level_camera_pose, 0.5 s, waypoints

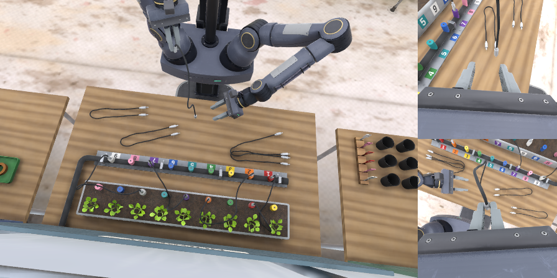R -76 631 541, 12 93 -35, -95 0 -32, 10. L 72 980 486, -77 62 -14, -18 0 98, 44. Base. Camera 1957, 4 94 35, 100 -5 0
R481658385512593465405500468010 L518745372423562486482500598044 B500500500

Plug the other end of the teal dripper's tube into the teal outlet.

R481658385512593465406499466000 L499758375426564480474500597022 B500501500
